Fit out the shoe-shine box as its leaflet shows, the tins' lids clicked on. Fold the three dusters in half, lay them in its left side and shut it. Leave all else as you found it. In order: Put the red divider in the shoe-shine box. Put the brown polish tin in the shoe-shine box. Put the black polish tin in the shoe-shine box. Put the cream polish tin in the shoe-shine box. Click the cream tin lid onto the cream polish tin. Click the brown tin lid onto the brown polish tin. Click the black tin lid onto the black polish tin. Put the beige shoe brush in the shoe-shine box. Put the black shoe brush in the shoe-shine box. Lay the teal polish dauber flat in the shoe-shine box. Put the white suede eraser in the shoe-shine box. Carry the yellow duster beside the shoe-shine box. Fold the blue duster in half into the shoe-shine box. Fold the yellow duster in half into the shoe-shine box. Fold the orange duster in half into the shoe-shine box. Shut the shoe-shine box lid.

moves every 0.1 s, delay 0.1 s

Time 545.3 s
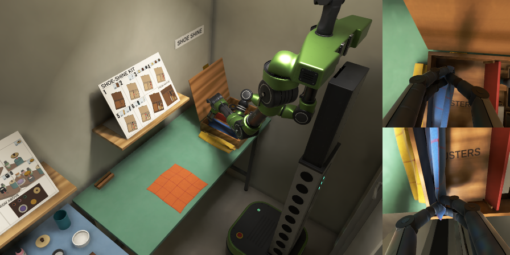C541 R580823618496600495561506579000t500486642i512496644m488499642e666765588 L540823647470594516561506579000t500508646i512496648m488497647e578754544

R507507506 L506507507
L503503503500500501500
hold
hold
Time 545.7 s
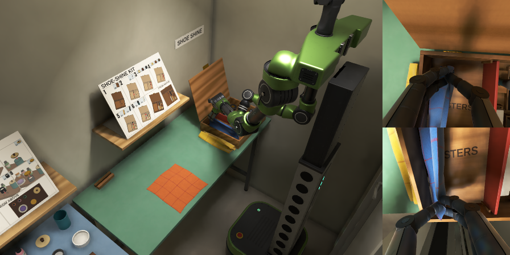C541 R582825620495600493561508578000t500486642i512496644m488499642e666765588 L542825649468594515561508579000t500508646i512496648m488497647e578753547

hold
hold
R503503503500500501500 L503503503499500501500
R506506506499500502500 L506507506498500502500
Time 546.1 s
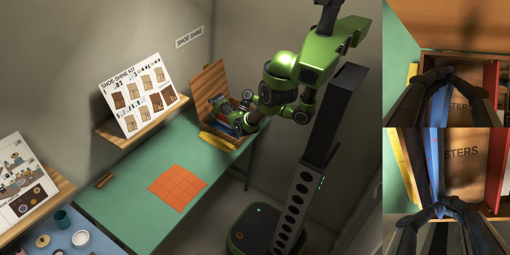C541 R582825620495600493561508579000t500486642i512496644m488499642e666765588 L542825649468594515561508579000t500508646i512496648m488497647e578753547

R508510509498500502500 L508511509497500502500
R508511509497500502500 L508512509497500502500
R508512509498500502500 L508512509498500502500
R508513508498500502500 L508512509498500502500
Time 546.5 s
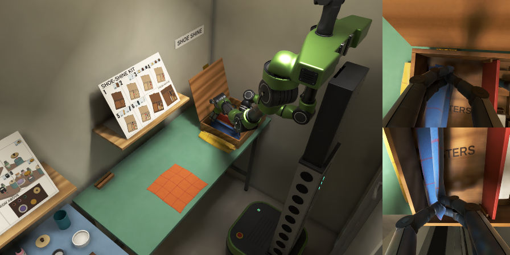C541 R584829624493599490561512578000t500486642i512496644m488499642e665765588 L544829652466593512561513578000t500508646i512496648m488497647e578749553

R508513508498500502500 L508512508498500502500
R508513508498500502500 L508512508498500502500
R508512507 L507512507
R507511506499500501500 L506511506499500501500
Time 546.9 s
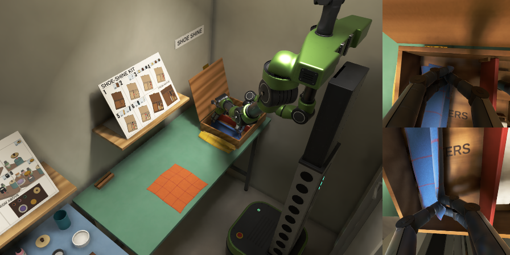C541 R587834627490599488561516578000t500486642i512496644m488499642e664765588 L547834655464593509560516578000t500508646i512496648m488497647e578745560

R505508505499500501500 L505508505499500501500
R504506503 L504505503
R502503501
hold
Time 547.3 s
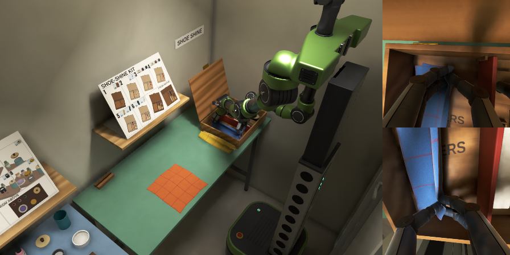C541 R588836629489599487561517577000t500486642i512496644m488499642e664765589 L548836657463593508560517578000t500508646i512496648m488497647e578740565

hold
L500499498t500473484
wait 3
R501498501 L501497501
R501496503 L502496504
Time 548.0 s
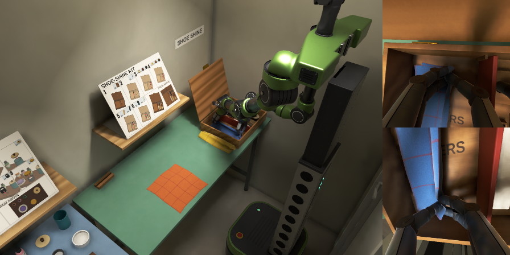C541 R588836629489599487561517578000t500486642i512496644m488499642e664765589 L548837657463593508560517578000t500508646i512496648m488497647e578740565

R501494504 L503494507
R501494504 L503494507
R501495503 L502495504
hold
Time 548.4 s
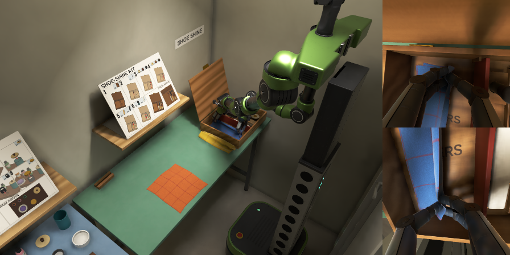C541 R588835630489599487561517578000t500486642i512496644m488499642e663765589 L549835659463593508560517578000t500508646i512496648m488497647e577737568

hold
hold
hold
R500498497t500518492 L500498498i500523487m500521488
R499498497t500513495i500493495m500498499 L500497499t500479489i500517491m500515492
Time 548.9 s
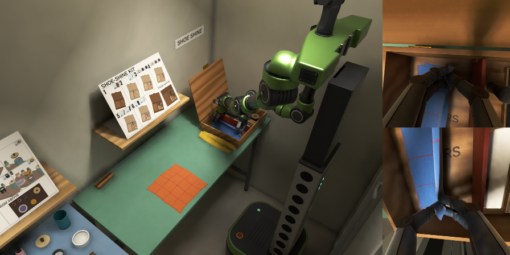C541 R588834631489599487561517578000t500486642i512496644m488499642e663765589 L549835660463593508560517578000t500508646i512496648m488497647e577737568

R499497497t500504500i500508500m500509503 L500496499t500497496i500500496m500498497
R500497498t500496503i500519502m500517505 L500495499t500508500i500488499m500487500
R500497498t500494503i500519502m500517504 Lt500511501i500487499m500486500
Rt500493503i500516502 Lt500512502i500488501m500487501
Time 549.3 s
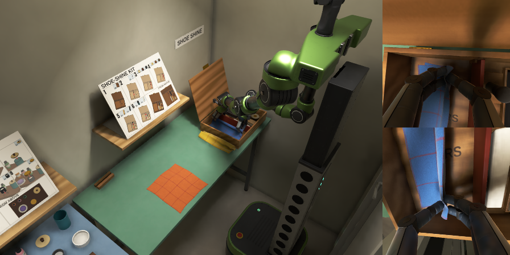C541 R588834630489599487561517578010t500484645i512511646m488512646e663765589 L549834660463593508560517578008t500513645i512488646m488488646e578738568

Rt500497501i500507501m500505501 Lt500505500i500495500m500494500
Ri500501500 Lt500501500m500498500
Ri500499500
Lm500501500
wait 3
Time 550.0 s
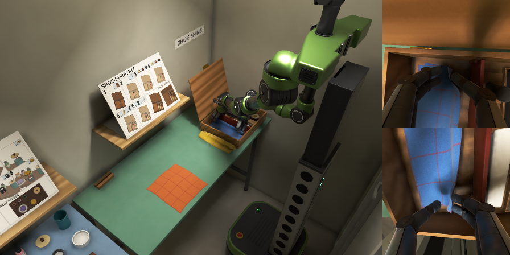C541 R588833630489599487561517578019t500482646i512517647m488518647e663765589 L549834660463593508560517578018t500518646i512483646m488483646e578738568

hold
L501498497
hold
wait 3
R501495500t500499500i500501500 L501496499t500501500i500499500m500499500
